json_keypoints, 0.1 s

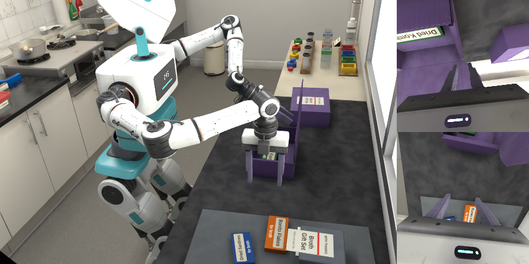R 554 -281 115, 0 0 -100, 100 1 0, 78. L 593 119 114, 82 0 -57, 1 100 0, 30. Base. Camera 674 -1188 832, -29 81 -51, 95 29 -8
{"right": {"points": [554.1, -281.3, 235.5, 504.9, -281.2, 115.5, 602.9, -280.2, 115.4]}, "left": {"points": [494.6, 119.5, 182.8, 593.3, 144.2, 114.3, 593.0, 94.0, 114.2]}, "base": [0.0, 0.0, 0.000]}

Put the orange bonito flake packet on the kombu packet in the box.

{"right": {"points": [578.2, -341.2, 233.3, 529.1, -341.7, 113.4, 627.0, -340.9, 113.3]}, "left": {"points": [494.7, 119.5, 182.7, 593.3, 144.3, 114.2, 593.1, 94.1, 114.1]}}
